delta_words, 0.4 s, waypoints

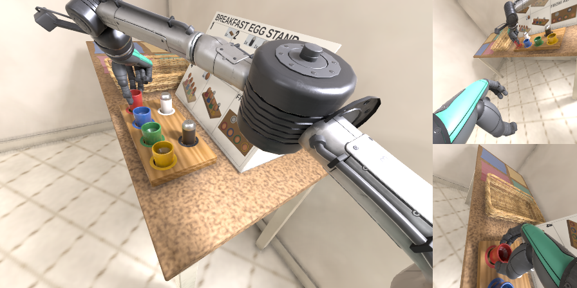R -204 235 456, 1 100 -1, 0 1 100, 36, tips 15 18 124, 24 68 125, 6 69 125, -10 43 56, -22 42 51. L -420 117 20, 1 100 1, -5 1 -100, 62, tips 15 -8 124, 24 -85 126, 6 -85 125, -10 -41 66, -22 -39 59. Base. Head -18 20. Camera 1105, 7 65 76, 99 -11 0

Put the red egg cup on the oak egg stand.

R right 1 down 10 away 1 close 15t501513498i499493498m500493498r500500500l501499501 L right 0 close 1t500500500i500500500m500500500r500500500l500500500 B500500500
